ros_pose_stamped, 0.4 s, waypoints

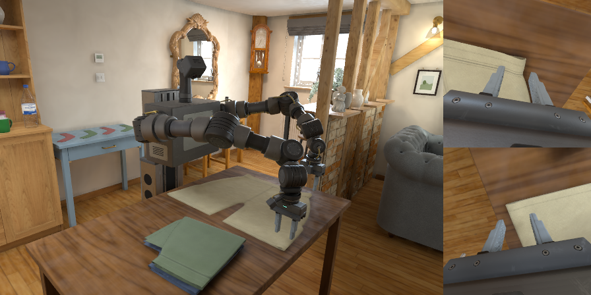R 678 -193 60, -3 0 -100, -99 12 3, 46. L 609 254 60, -4 0 -100, 99 -12 -4, 46. Base. Camera 995 -1053 612, -55 79 -28, 82 57 3
right_pose: {position: {x: 0.6779, y: -0.1929, z: 0.0605}, orientation: {x: 0.665, y: -0.747, z: -0.012, w: 0.011}}
right_gripper: {position: 0.0465}
left_pose: {position: {x: 0.6092, y: 0.2538, z: 0.0595}, orientation: {x: -0.747, y: -0.665, z: 0.014, w: 0.013}}
left_gripper: {position: 0.0460}
base: {forward: 0.0000, left: 0.0000, turn_left: 0.000}

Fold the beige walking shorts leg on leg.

right_pose: {position: {x: 0.6811, y: -0.1971, z: 0.0153}, orientation: {x: 0.665, y: -0.747, z: -0.012, w: 0.011}}
left_pose: {position: {x: 0.6102, y: 0.2549, z: 0.0152}, orientation: {x: -0.746, y: -0.665, z: 0.008, w: 0.013}}
